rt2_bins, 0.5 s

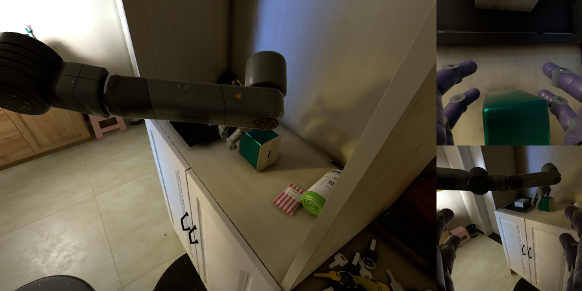R 532 -97 281, 2 100 -7, 99 -2 -14, 151, tips 22 -87 176, 22 87 176, -22 87 176, -22 -87 176. L 766 585 56, -13 44 -89, 76 62 20, 90, tips 22 55 176, 22 -55 176, -22 -55 176, -22 55 176. Camera 799 31 498, -16 72 -67, 98 21 0

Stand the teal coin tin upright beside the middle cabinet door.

0 128 128 128 128 128 128 0 128 128 128 128 128 128 128 128 128 128 128 128 160 95 131 119 100 127 90 128 129 128 128 127 128 128 127 128 128 129 128
